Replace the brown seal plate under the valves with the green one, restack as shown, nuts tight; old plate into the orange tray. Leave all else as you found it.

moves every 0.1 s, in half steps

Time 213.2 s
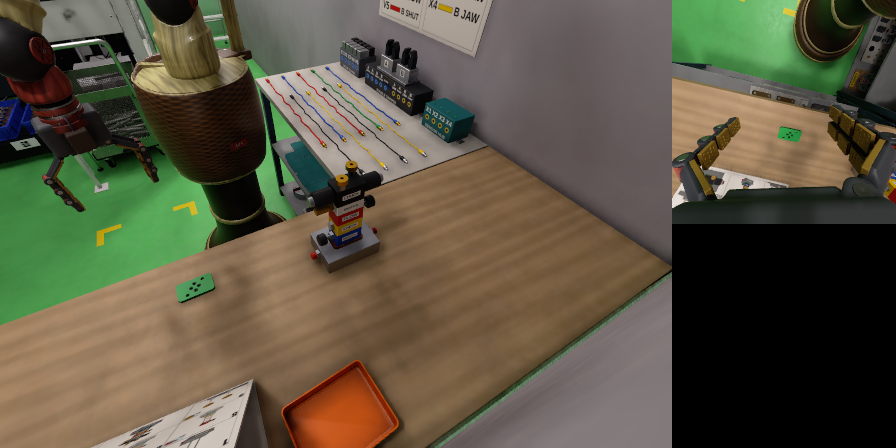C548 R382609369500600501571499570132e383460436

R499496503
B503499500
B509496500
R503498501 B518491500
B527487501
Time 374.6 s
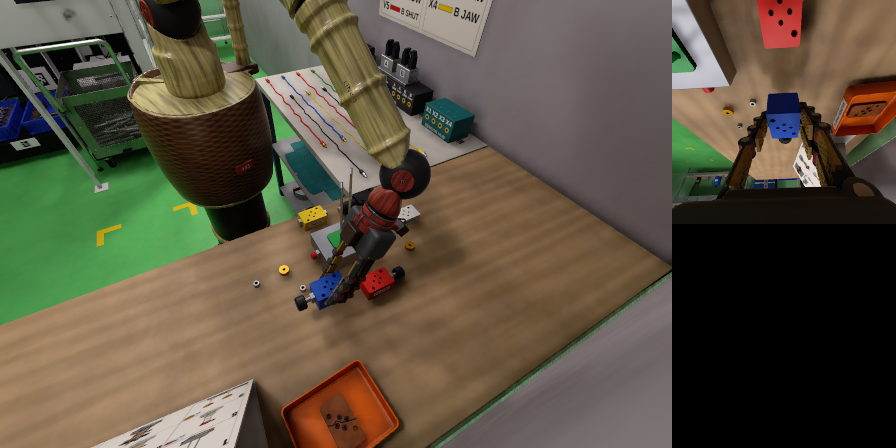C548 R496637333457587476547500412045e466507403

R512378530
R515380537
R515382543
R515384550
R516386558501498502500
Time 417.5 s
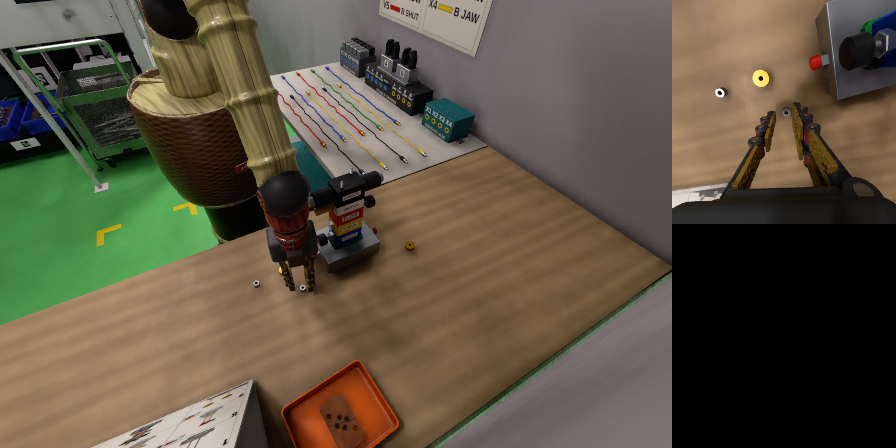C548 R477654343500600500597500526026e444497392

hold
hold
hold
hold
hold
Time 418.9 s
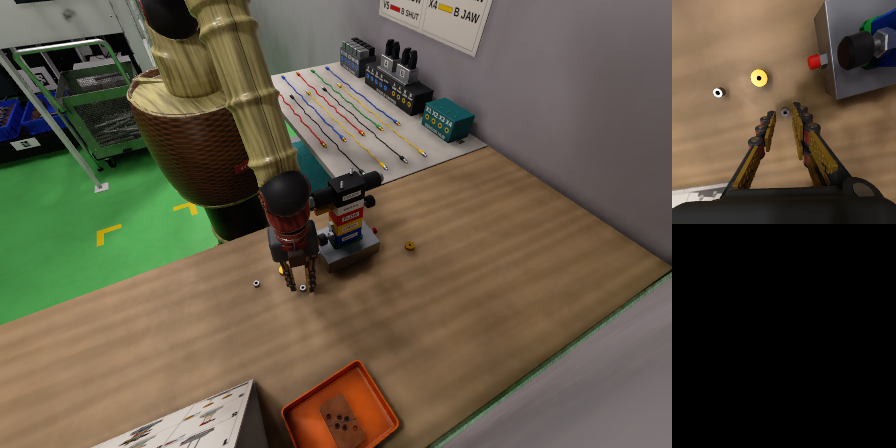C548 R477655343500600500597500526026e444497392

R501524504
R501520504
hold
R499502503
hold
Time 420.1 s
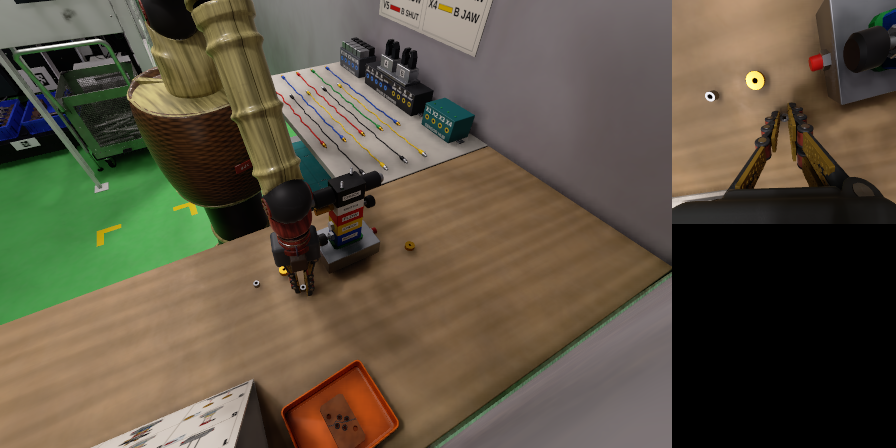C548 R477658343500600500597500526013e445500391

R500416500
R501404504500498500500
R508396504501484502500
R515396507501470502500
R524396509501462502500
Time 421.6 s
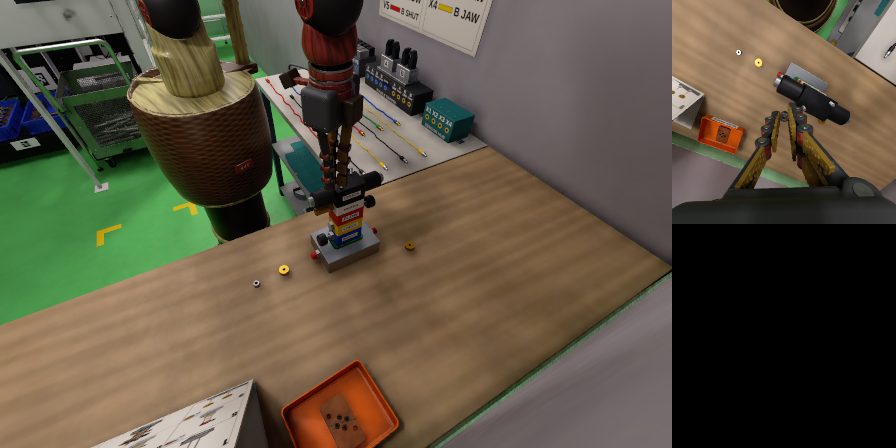C548 R497592364500600499548501588012e437460425

R542500596502462499500
R534510579503466501500
R526510557502474499500
R512508530502486499500
R501502510
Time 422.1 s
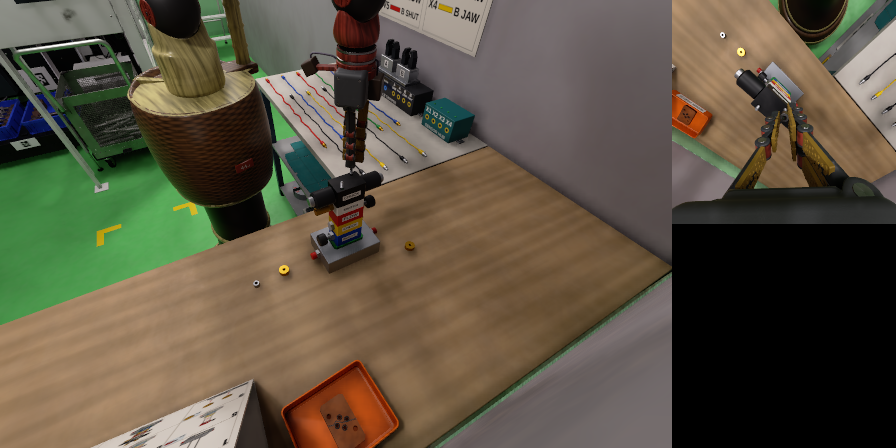C548 R505594381499600499525501597012e439459432

R496498501
hold
hold
hold
hold
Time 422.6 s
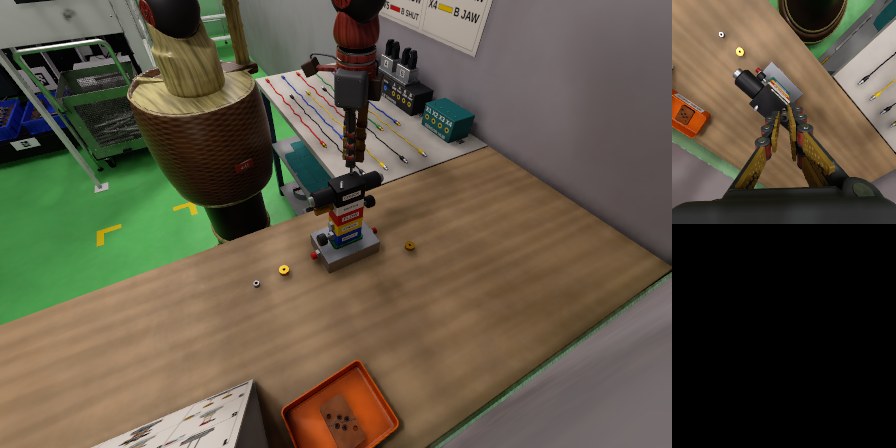C548 R505594381500600500525500597012e439459432

hold
R496498499
hold
R496496499
R496496499
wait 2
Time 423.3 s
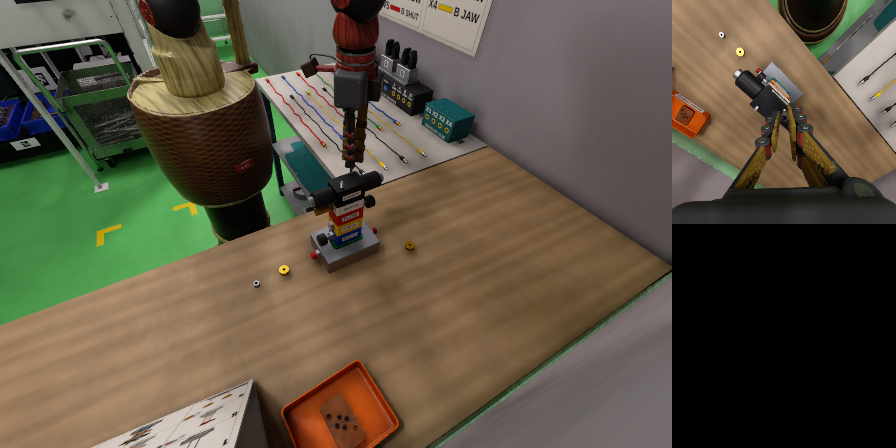C548 R505594381500600500525500597012e439459432

R497504499
R497512499
R498518501
R498516501
hold
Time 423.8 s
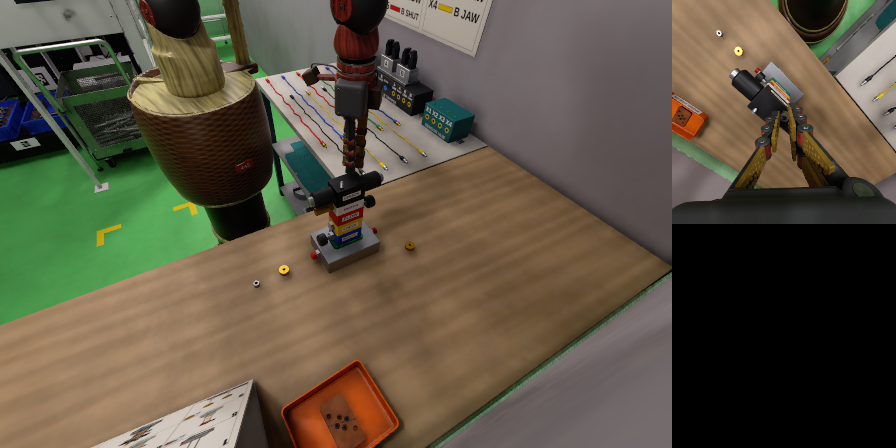C548 R505598381499600500525500597012e441461431

R496500499
hold
hold
hold
R498502501
R498508501500500500513
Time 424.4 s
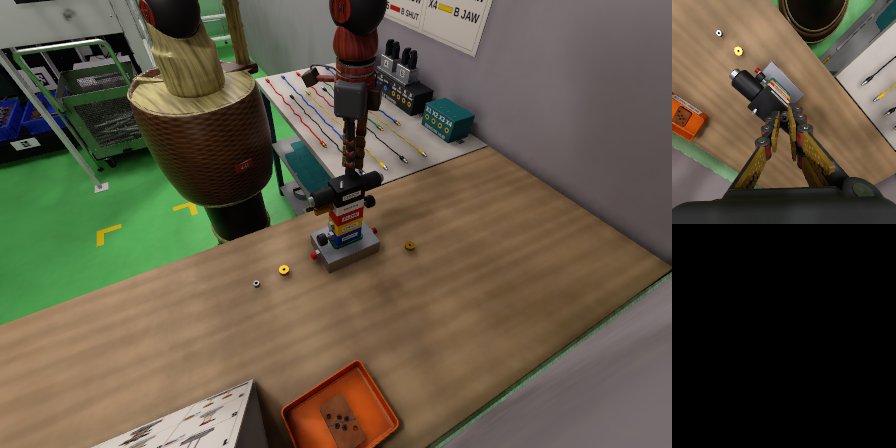C548 R505598381500600500525500597012e441461431

R496514499
R497512499
R496506499
hold
hold
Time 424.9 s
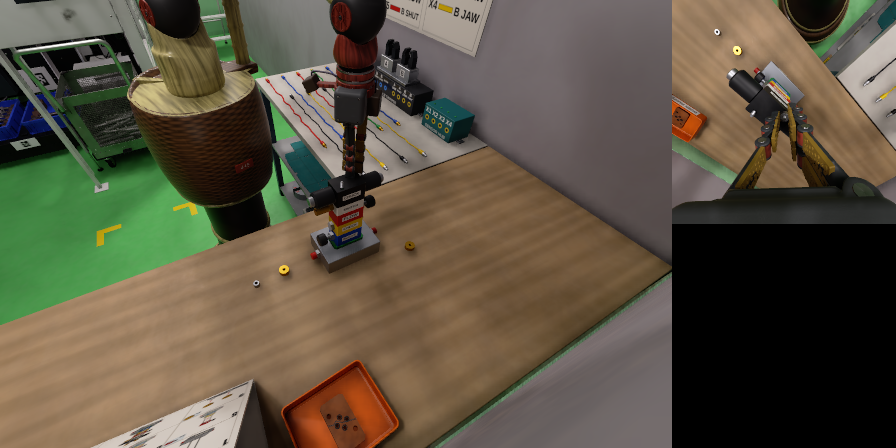C548 R505600381500600500525500597012e442462430

hold
hold
hold
hold
R496476501
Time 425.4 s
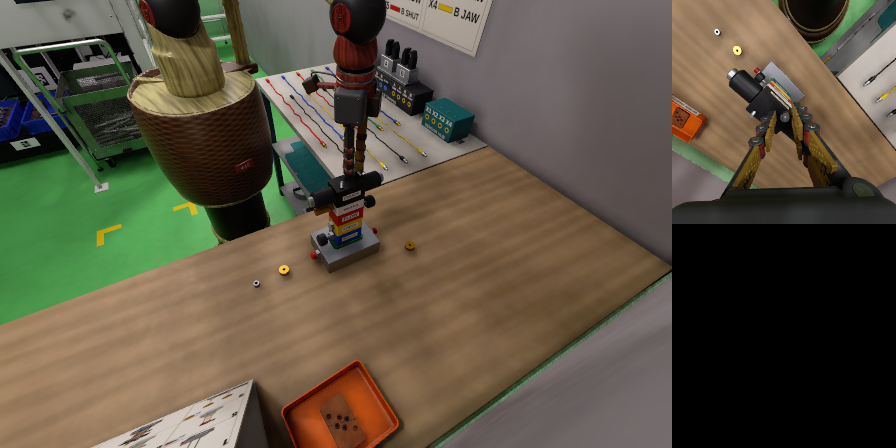C548 R505601381500600500525500597026e442462430

R494456500500498500500
R483440495499490498500
R463446492500480500500
R436462480500472500500
R413484469500468500500
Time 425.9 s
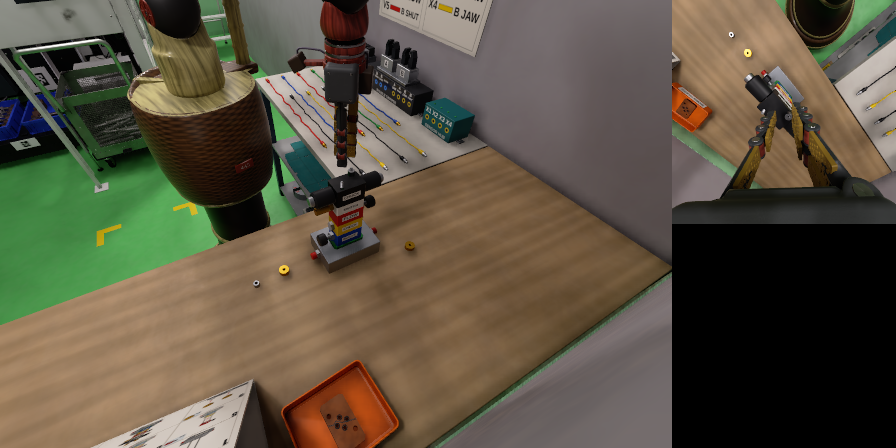C548 R499590379500600500513500599026e434456433

R402512462500464500500
R406534456500462500500
R414554454501460502500
R422566453499460503500
R430574452499462503500
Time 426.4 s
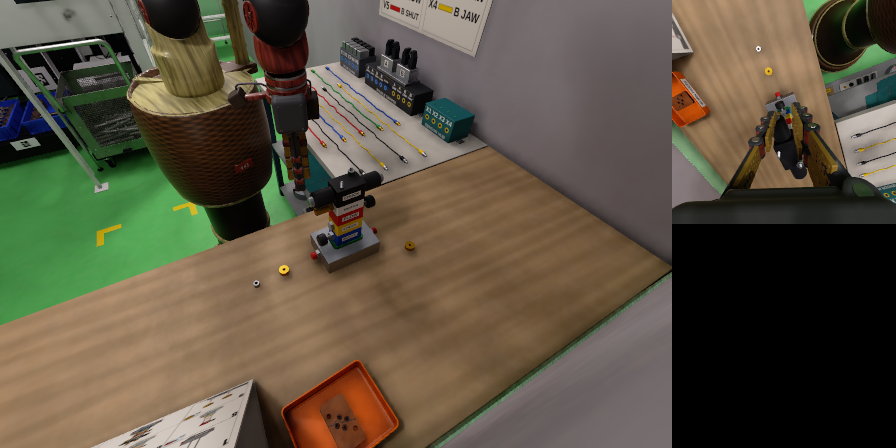C548 R477600368501600501480499598026e428458427

R436580455498462501500
R439586458498462501500
R443588458496460501500
R448590459496460501500
R452594460498460501500
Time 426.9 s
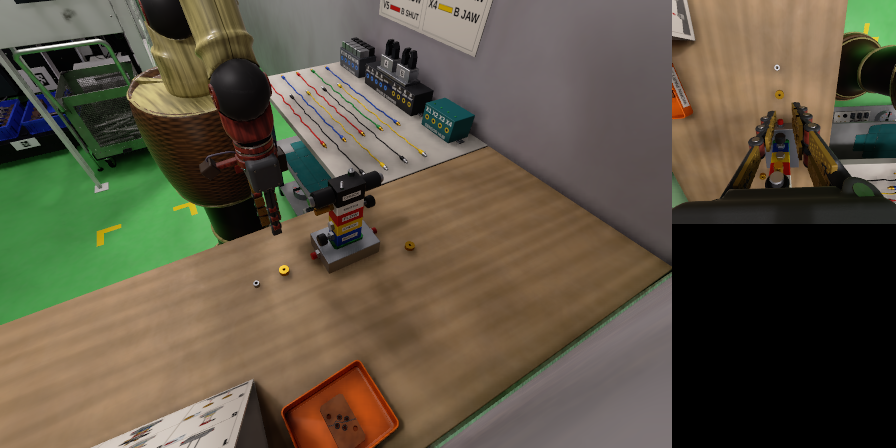C548 R463621357500600501449499586026e429469412

R455596463498462501500
R456596465498462501500
R457596468498462501500
R460592470497464499500
R469576477496470499500
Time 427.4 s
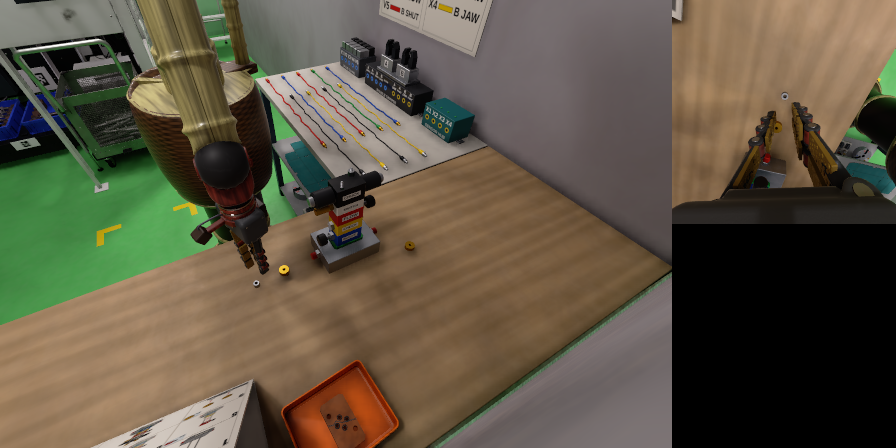C548 R452646348500600502424499565026e429485395

R478556484496478499500
R487530494496486501500
R495510498498494501500
hold
hold
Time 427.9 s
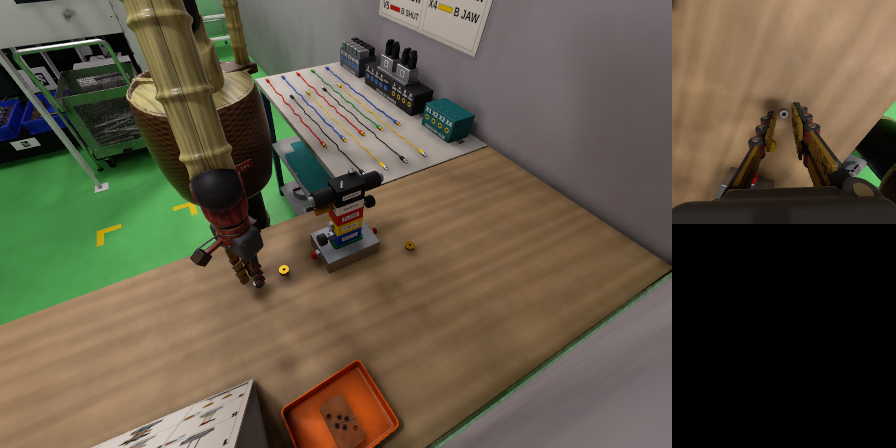C548 R449653345500600500417500556026e429491391

hold
hold
hold
R502498506
hold
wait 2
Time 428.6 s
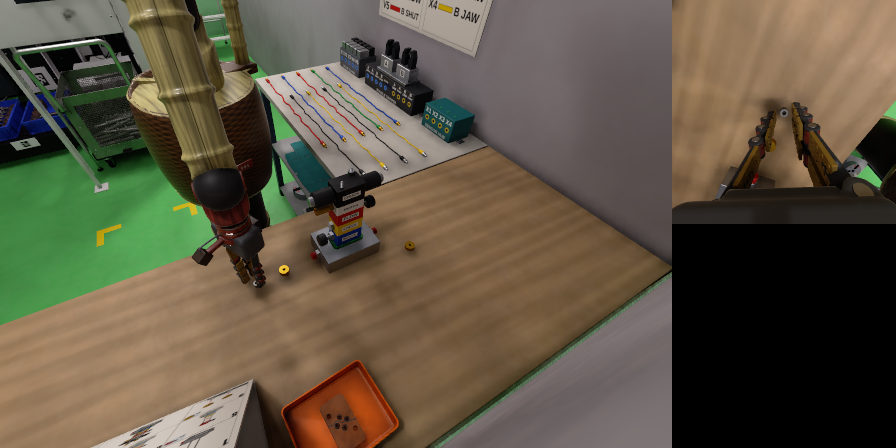C548 R449654346500600500417500556026e429491391

R501506502
R501516504500500500483
R499522504
R499518504
R499510503
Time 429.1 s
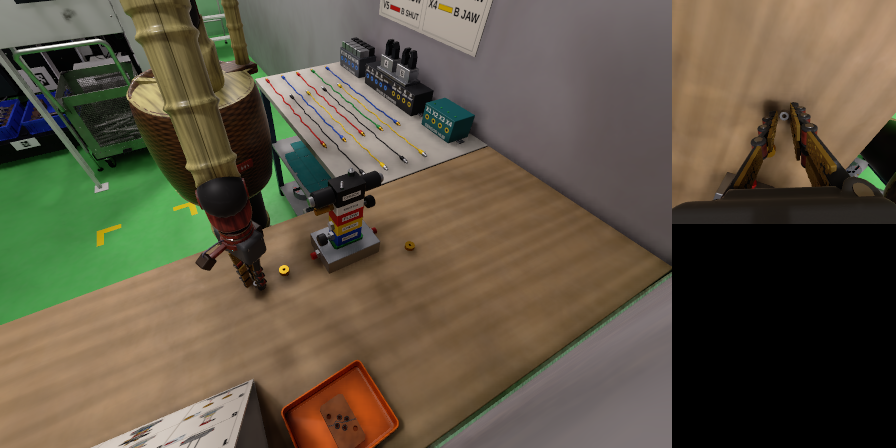C548 R449658346500600500417500556017e430494389

hold
hold
hold
hold
R499472503
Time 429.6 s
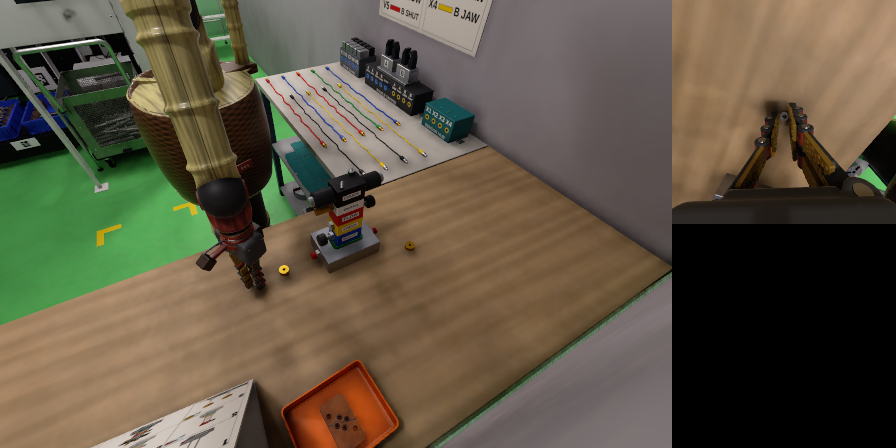C548 R449658346500600500417500556013e430495389

R499446503
R501416502
R499406504500498500500
R506402504500486500500
R511410509503474501500
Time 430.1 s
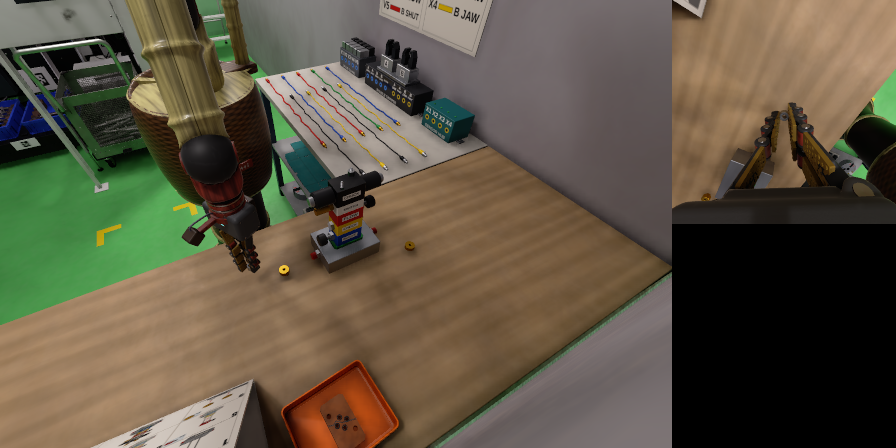C548 R450638347501600499414501551013e426481397

R524412515503466501500
R534412518501462502500
R543412521500460500500
R546416524500462500500
R553418524502462499500
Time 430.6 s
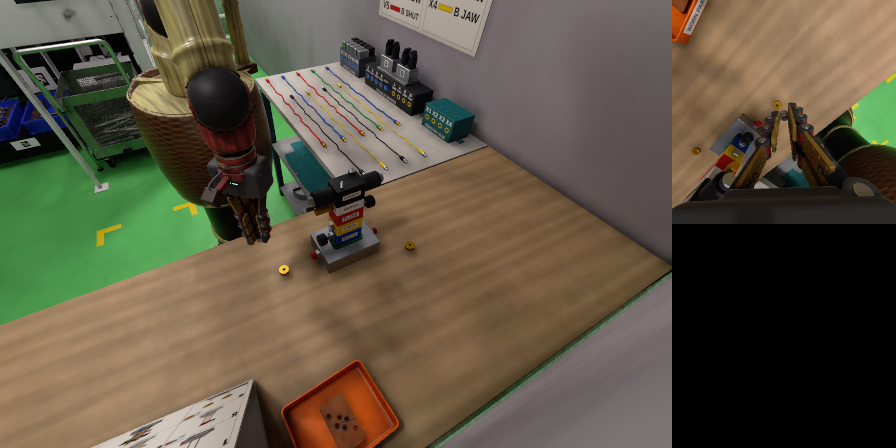C548 R459617351500600499402500521013e426468410

R557422525502462499500
R564426524502460499500
R565434528500460500500
R569438529500462500500
R573444532502462499500
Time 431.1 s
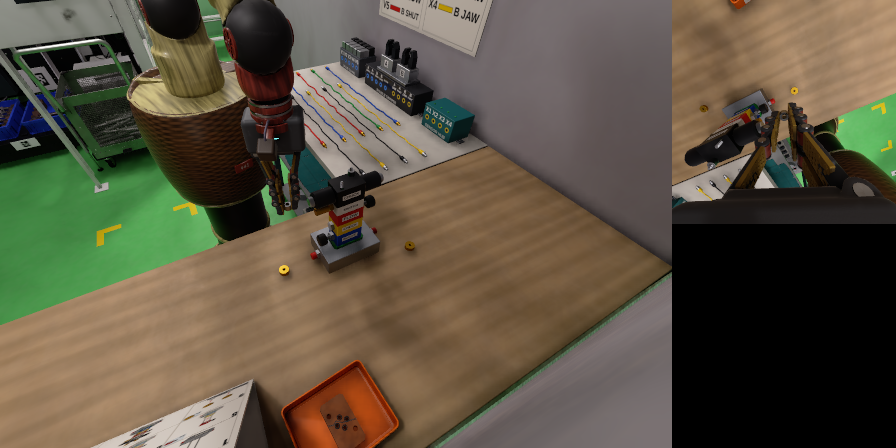C548 R475601358500600499401500488013e428461420

R578454534502462499500
R579462538502462499500
R580472542500462500500
R578476541499464498500
R563486535501470497500
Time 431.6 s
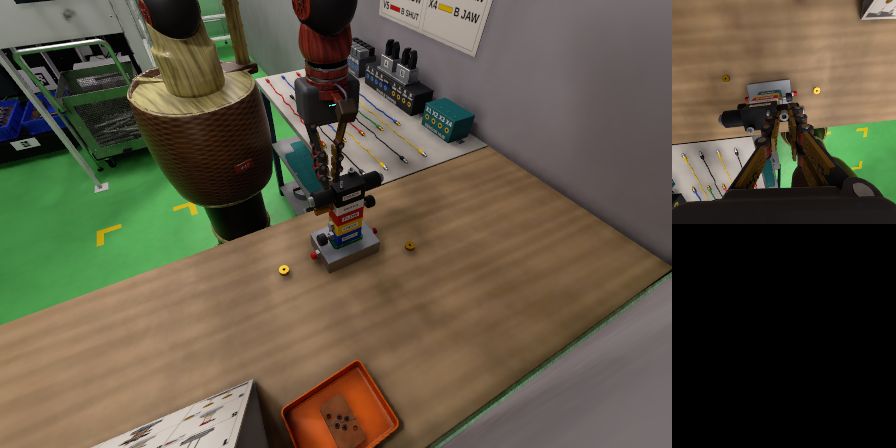C548 R496593367499600499410499456013e435460426

R545492527501478497500
R522496514502488499500
R506496506
hold
R497496499499500498500
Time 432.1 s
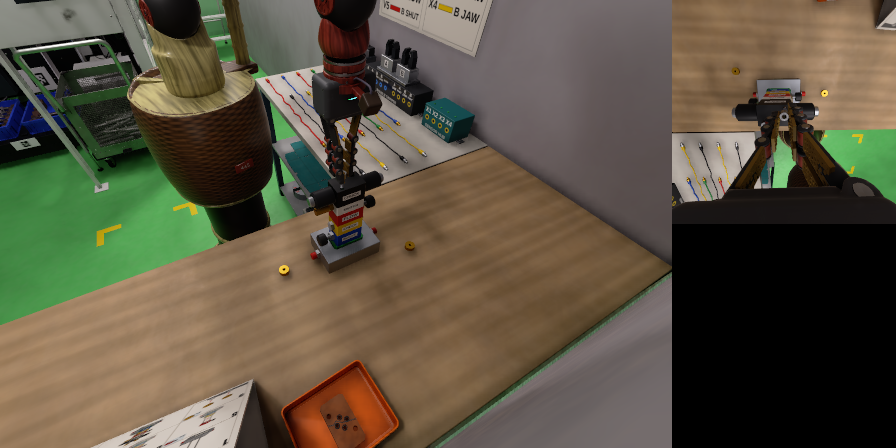C548 R500593370500600500414500450013e438460427

hold
hold
hold
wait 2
R493496498
hold
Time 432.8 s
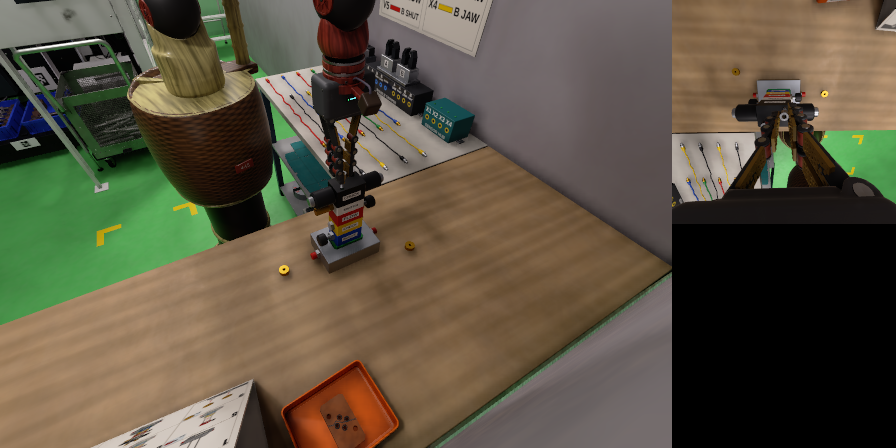C548 R500593370500600500414500450013e438460427

hold
hold
R496498501
hold
R496502501
R496508499
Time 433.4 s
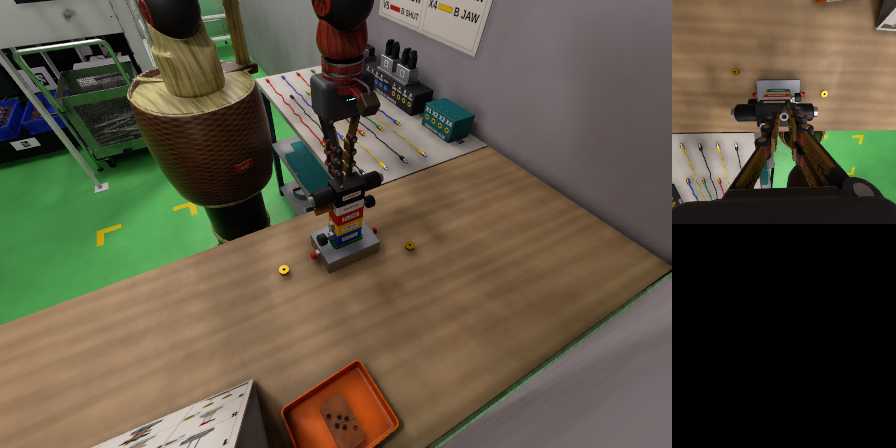C548 R500594370500600500414500450013e438460427

R496516499
R496518499
R498512501
R496506501
hold
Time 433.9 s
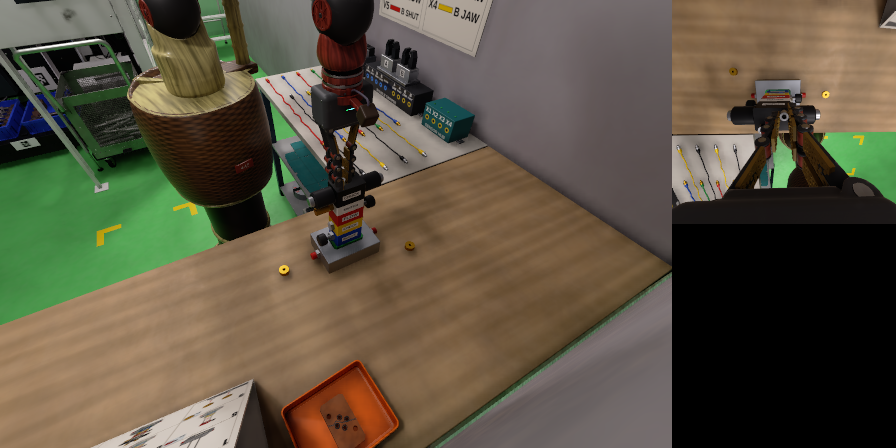C548 R500597370500600500414500450013e439462426

hold
hold
hold
R497502499
R497508499500500500513
R497514499
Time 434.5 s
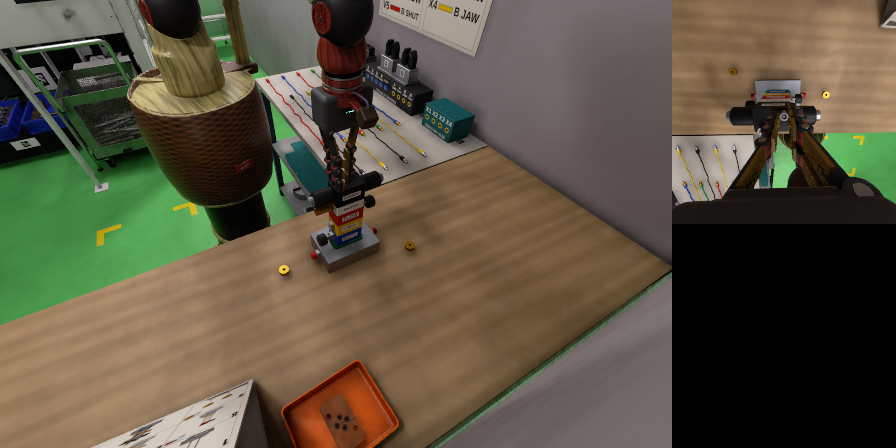C548 R500599370500600500414500450013e439462425

R497512499
hold
R496500499
hold
hold
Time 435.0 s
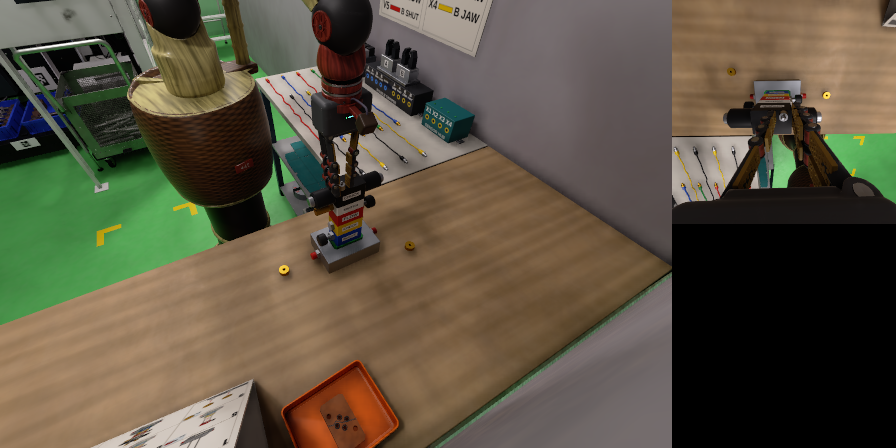C548 R500600370500600500414500450026e440463425

R498496501
hold
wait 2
R496476501
R500456500500500500508
R518446498
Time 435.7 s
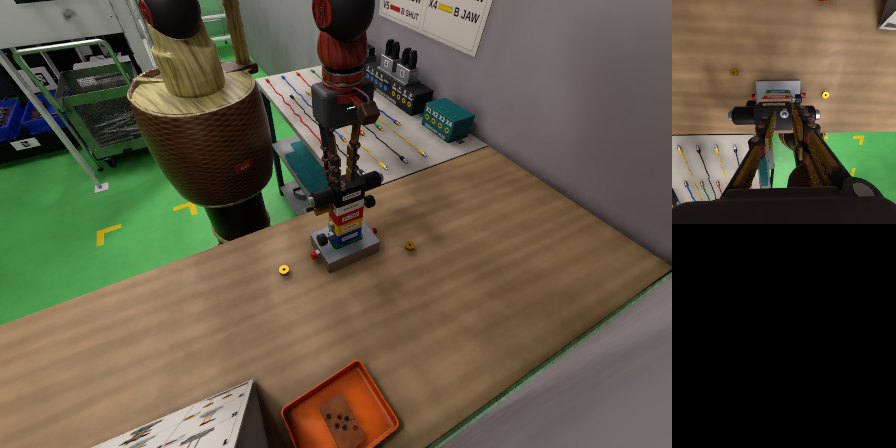C548 R500595370500600500414500450026e439461426

R539458495
R569486491
R593516489
R595552494
R585574500
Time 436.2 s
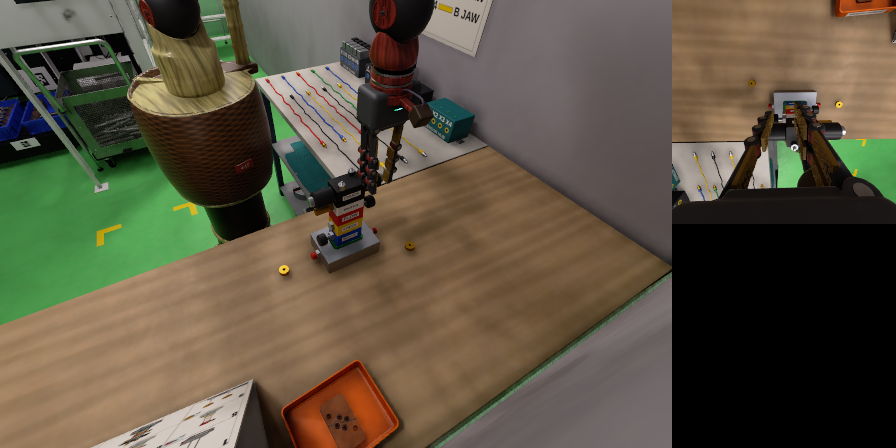C548 R520598368499600500414499450034e450468422

R564592507
R551600512
R541606513
R539610516
R539612516499502496500
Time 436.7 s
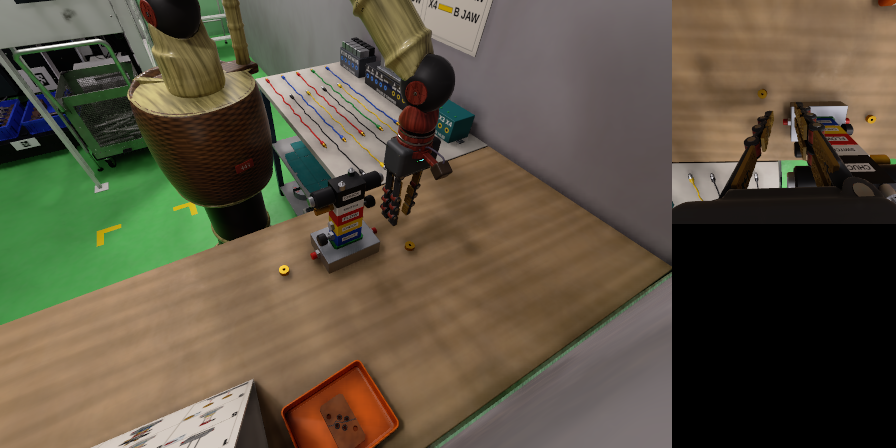C548 R533625371499600500414499450034e465486417

R540612518
R541608520
R543602521
R539582516499500498500
R530560513
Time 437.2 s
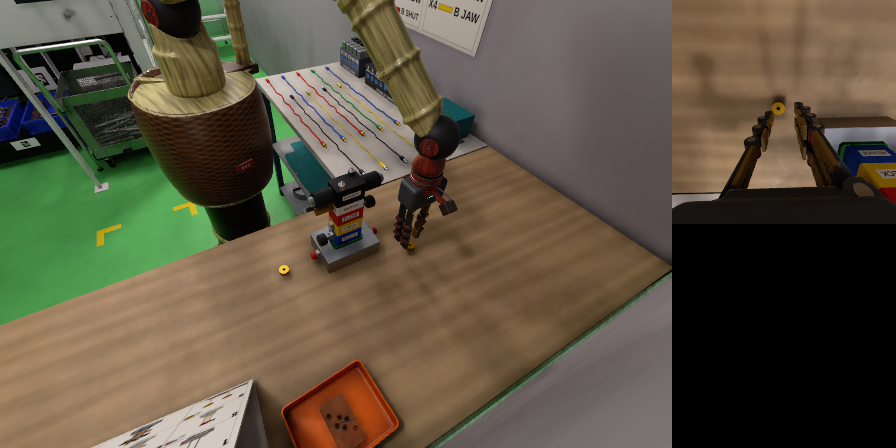C548 R544650375499600500413499450034e478506415

R517530507
R504510505
hold
R497496499
hold
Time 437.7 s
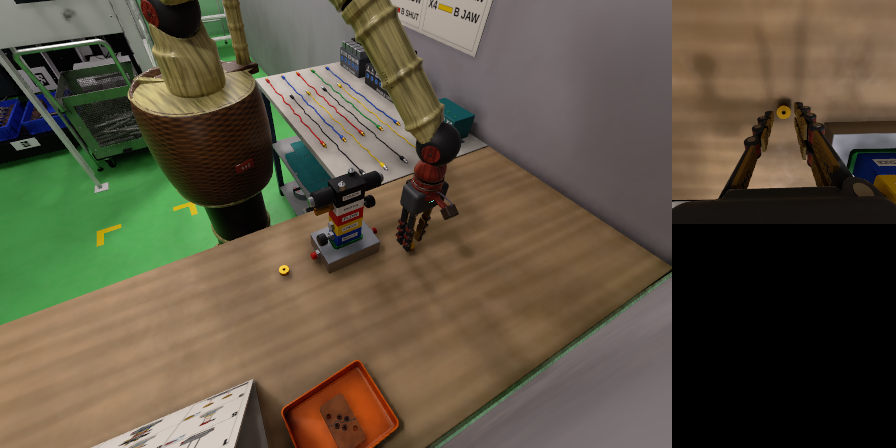C548 R546653376500600500413500450034e480510415

hold
R498496501
hold
hold
R496494501
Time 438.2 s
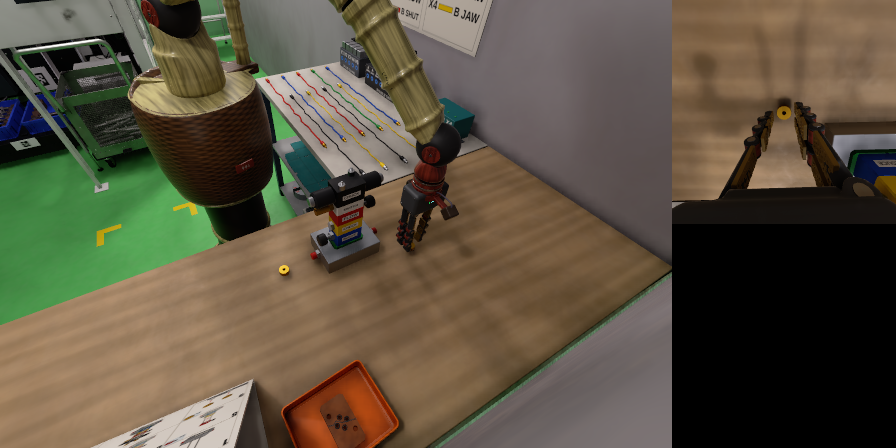C548 R546653376500600500413500450034e480510415

hold
hold
R498496501
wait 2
R496508501
R496520501500500500480
R496528499
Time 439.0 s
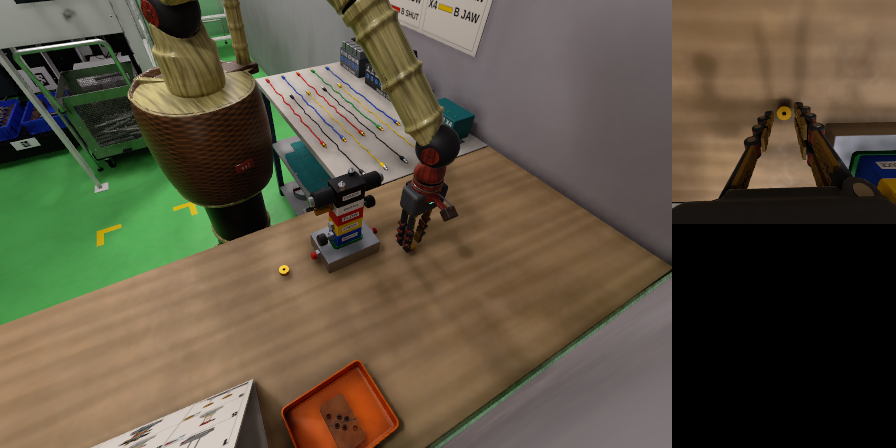C548 R546655376500600500413500450034e481511415

R497524499
hold
R498502501
R498494501
hold
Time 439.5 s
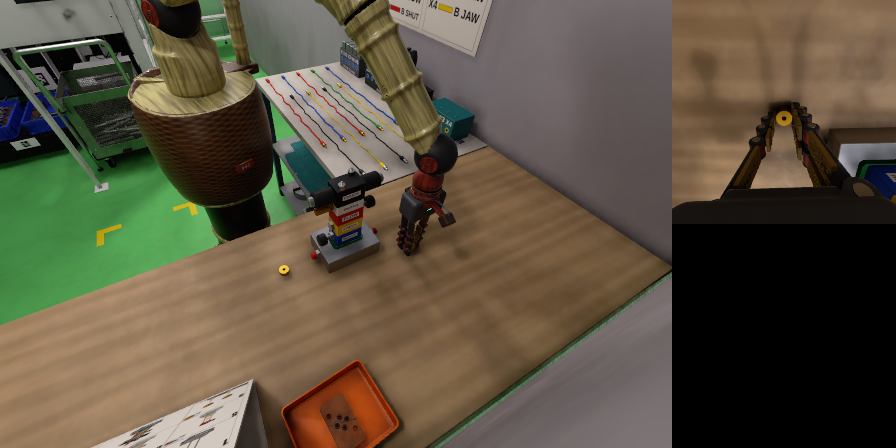C548 R546658376500600500413500450024e481514414

hold
hold
hold
hold
R496474501
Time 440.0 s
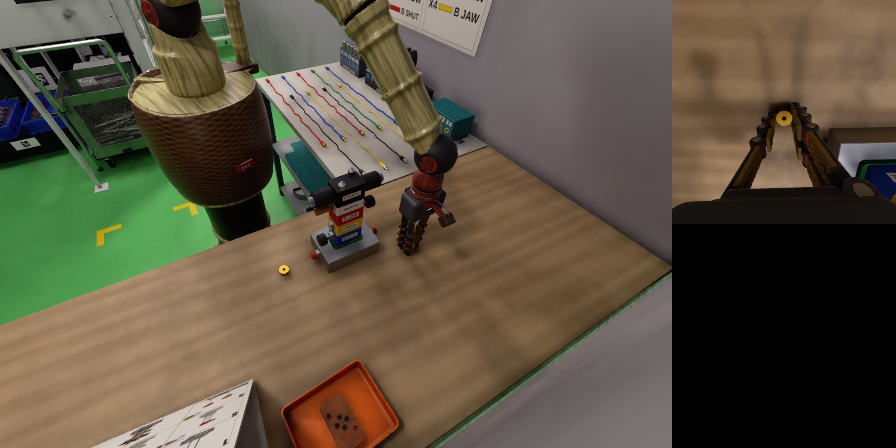C548 R546658376500600500413500450023e481514414

R496448501
R497416499
R494402502
R490390508
R483388517502498499500
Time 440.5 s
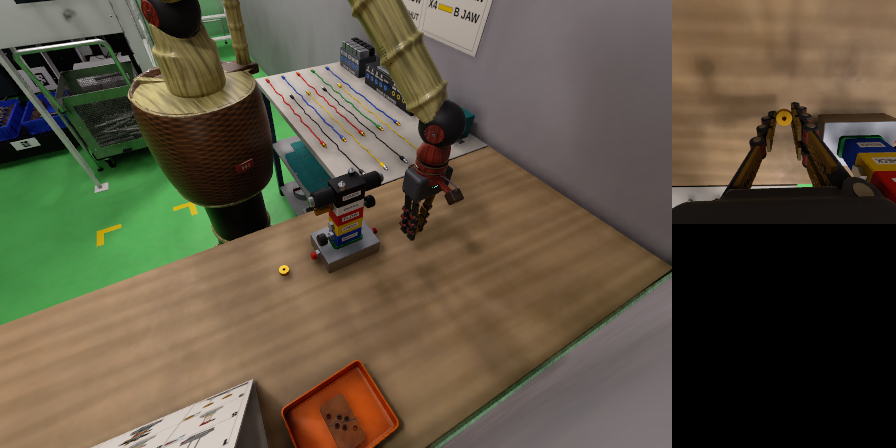C548 R545640376500600499413500450023e476500418

R475388526502496499500
R471390533501496502500
R470390536501496502500
R468390536501496502500
R455394528503496501500
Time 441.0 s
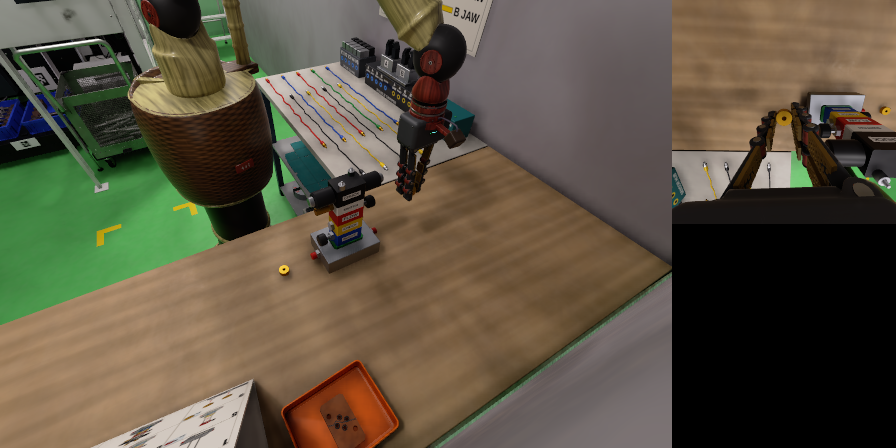C548 R539613384501600499415500447023e465479426

R441402520503496501500
R420418507503496501500
R403436494501496502500
R392458482501496502500
R392472476501496504500
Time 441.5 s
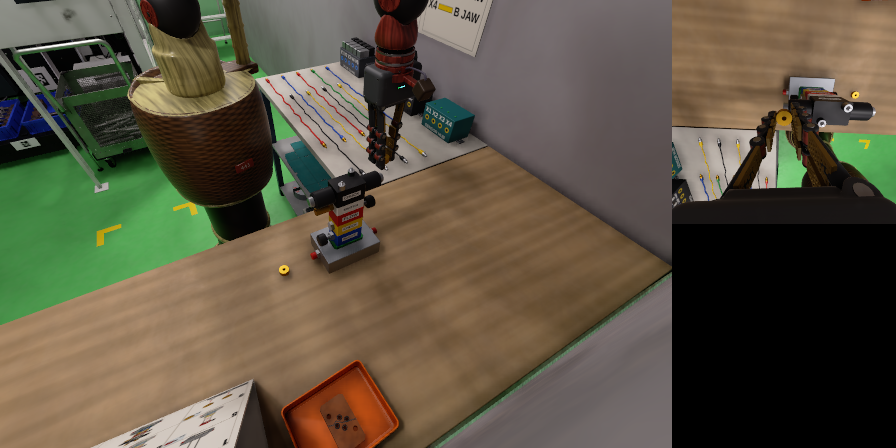C548 R520595385502600500417501444023e447463432

R407486477501496504500
R430492482
R459498491
R482496496
hold
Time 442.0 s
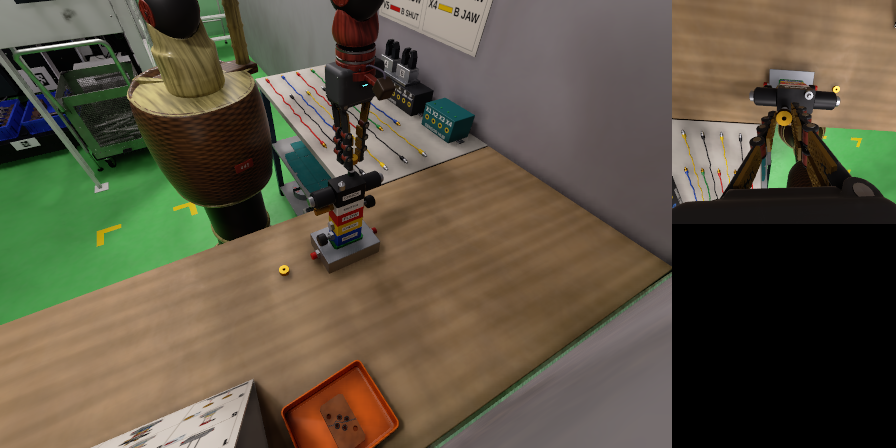C548 R505593381500600500418500443023e439459432

hold
R496498499
hold
hold
hold
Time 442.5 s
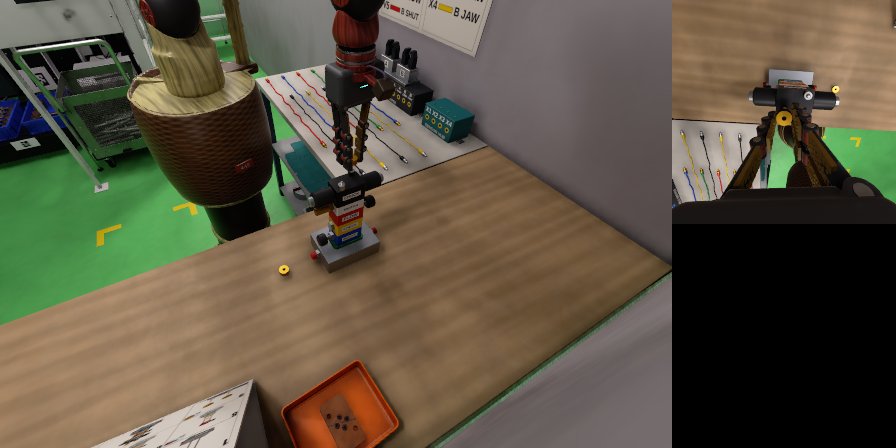C548 R505593381500600500418500443023e439459432

hold
R498498501
hold
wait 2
R496504499
R496512499
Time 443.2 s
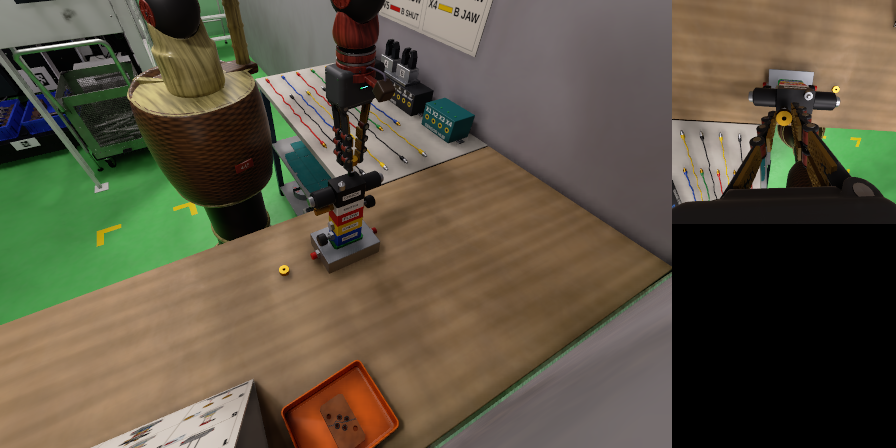C548 R505594381500600500418500443023e439459432

R497516499
R497512499
R498506501
hold
hold
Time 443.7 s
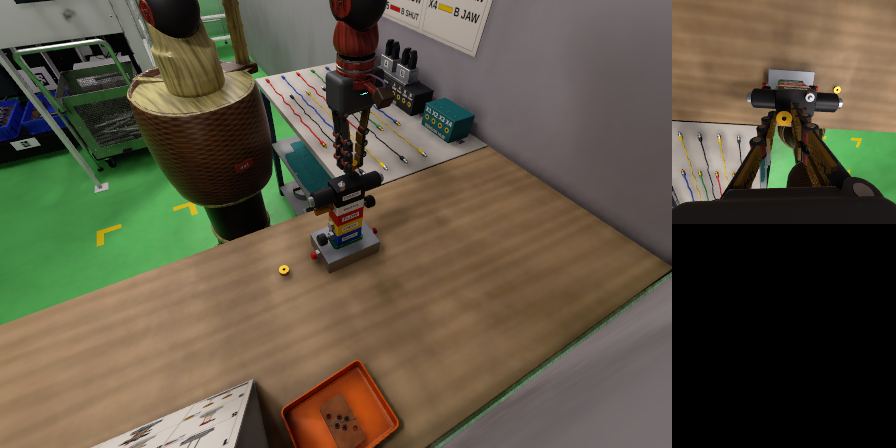C548 R505596381500600500418500443023e441460431

R496502499499544498500
R496502499499590498500
R496502499500618500500
R496502499502620499500
R496502499502620499500
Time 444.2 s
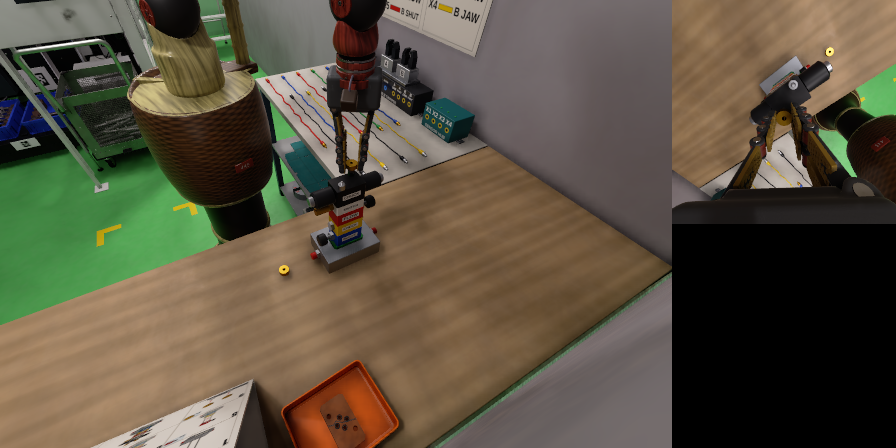C548 R505596381500600500402500519023e440460431

R496502501502620499500
R496502501500620500500
R496502501500620500500
R496502501501620497500
R496502501501620497500
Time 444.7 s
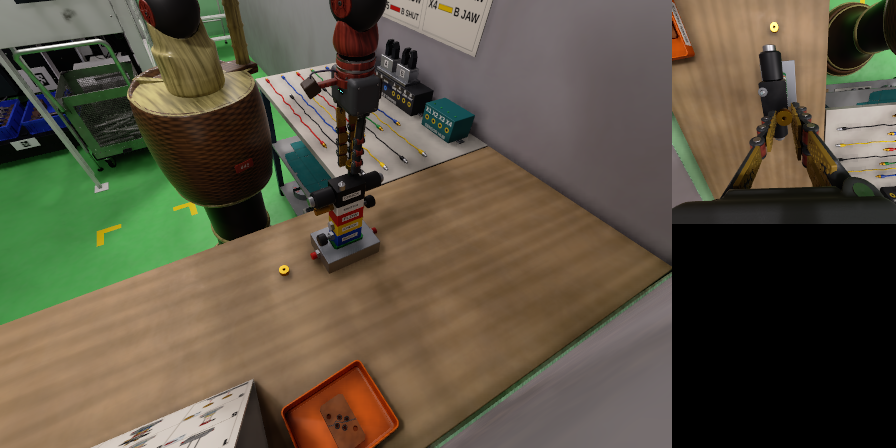C548 R505596381500600500466500594023e441460431

R496502501502620499500
R496502501502618499500
R496500501502618499500
R496500501502620499500
R496500501501620497500
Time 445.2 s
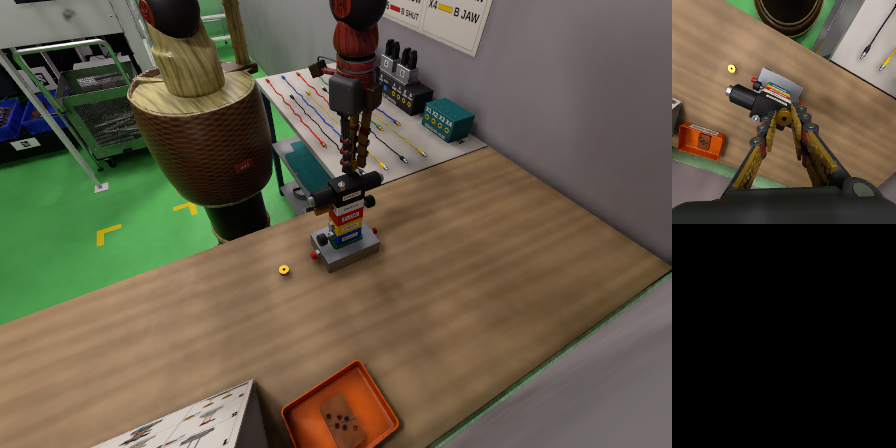C548 R505596381500600500562500578023e441460431

R496500501501620497500
R496498501501620497500
R496498501502620499500
R498498501501620497500
R498496501501620497500
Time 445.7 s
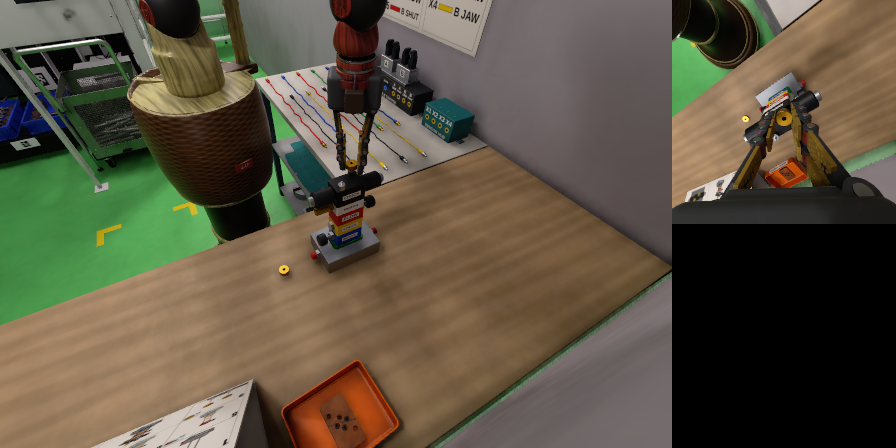C548 R505596381500600500599500486023e441460431

R498496501501620497500
R498496501501618497500
R498496501501618497500
R498494501499618498500
R498494501499618498500
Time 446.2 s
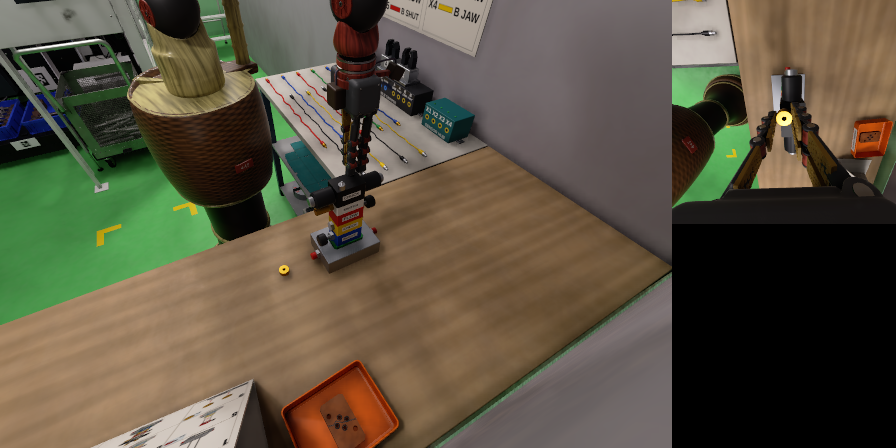C548 R505596381499600500539500408023e441460431

R498494501499618498500
R498492501499618498500
R497492499499612498500
R496492499499574498500
hold
